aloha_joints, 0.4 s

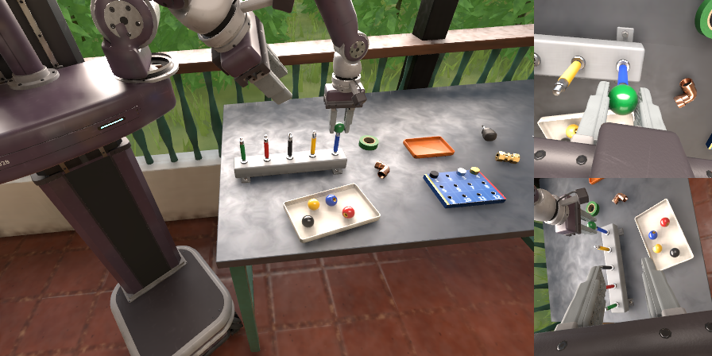R joints -53 26 22 79 50 27 143, 344 309 381, 5 63 -77, 77 -52 -38, 41. L joints 62 53 19 77 1 30 76, 276 595 136, 1 0 -100, 66 75 1, 31. Torso joints 824. Camera 682 7 588, -58 45 -68, 65 76 -4
[1.087, 0.933, 0.336, 1.338, 0.011, 0.527, 1.325, 0.33, -0.919, 0.450, 0.384, 1.387, 0.873, 0.467, 2.499, 0.44, 0.824]

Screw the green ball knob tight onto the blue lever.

[1.090, 0.929, 0.343, 1.330, 0.008, 0.529, 0.423, 0.30, -0.919, 0.451, 0.384, 1.388, 0.873, 0.467, 2.499, 0.44, 0.824]
